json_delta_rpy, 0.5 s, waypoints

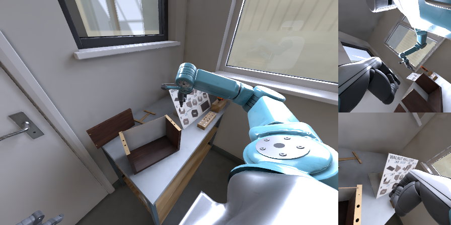R 453 -469 1038, 0 0 -100, 55 -83 0, 0, tips 21 44 80, 17 47 124, 6 44 74. L 355 82 1022, 27 -82 -51, -3 52 -85, 0, tips 21 -44 80, 17 -48 124, 6 -44 74. Base. Head -44 37. Camera 133 -60 1370, 58 -56 -59, -70 -72 0

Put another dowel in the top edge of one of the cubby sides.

{"right": {"position": {"x": 0.4, "y": -0.6, "z": -0.6}, "rotation": {"roll": 0.1, "pitch": 0.0, "yaw": 0.0}, "thumb": {"thumb_x": -0.5, "thumb_y": -0.4, "thumb_z": -0.6}, "index": {"index_x": -0.5, "index_y": 0.2, "index_z": 0.0}, "middle": {"middle_x": 0.0, "middle_y": 0.0, "middle_z": -0.1}}, "left": {"position": {"x": 0.5, "y": -0.6, "z": -0.1}, "rotation": {"roll": 0.1, "pitch": 0.0, "yaw": 0.0}, "thumb": {"thumb_x": 0.0, "thumb_y": -0.1, "thumb_z": 0.0}, "index": {"index_x": -0.1, "index_y": 0.1, "index_z": 0.0}, "middle": {"middle_x": 0.0, "middle_y": -0.1, "middle_z": 0.0}}, "base": {"forward": -25.1, "left": -137.3, "turn_left": 3.8}, "head": {"pan": 0.1, "tilt": 0.1}}
